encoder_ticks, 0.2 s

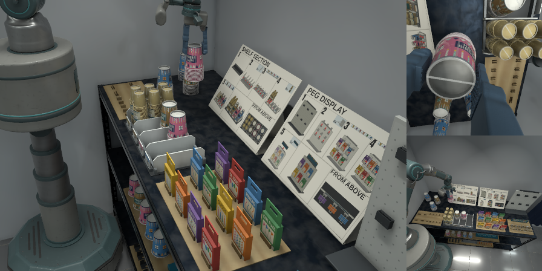R joints 19 40 93 0 54 -92, 570 -183 283, -11 3 -99, -95 29 11, 57. Torso joints 368. Base. Camera 80 -1509 746, 34 79 -51, 92 -38 2
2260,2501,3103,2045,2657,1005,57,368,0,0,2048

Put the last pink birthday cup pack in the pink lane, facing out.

2328,2466,3172,2039,2629,1035,56,368,0,0,2048
